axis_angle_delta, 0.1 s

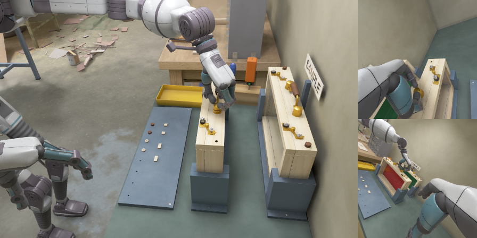R 618 -515 348, 25 15 -96, 84 46 30, 119, tips 21 -14 152, 30 130 154, 6 130 155. L 932 -112 271, 0 2 -100, -72 70 1, 4, tips 24 -40 133, 27 -75 135, 9 -54 92. Base. Camera 952 -829 783, -16 77 -62, 99 15 -6

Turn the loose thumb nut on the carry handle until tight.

right position: 0.2 0.0 -0.1; rotation: 0.21 0.96 0.19 0.1; thumb: 0.0 0.0 0.0; index: 0.0 0.0 0.0
left position: 0.3 0.0 -0.6; rotation: -0.06 0.04 -1.00 6.5; gripper: 0.2; thumb: -0.1 -0.2 0.0; index: 0.0 -0.1 0.0; middle: 0.0 0.0 0.0
base: 0.0 0.0 0.0
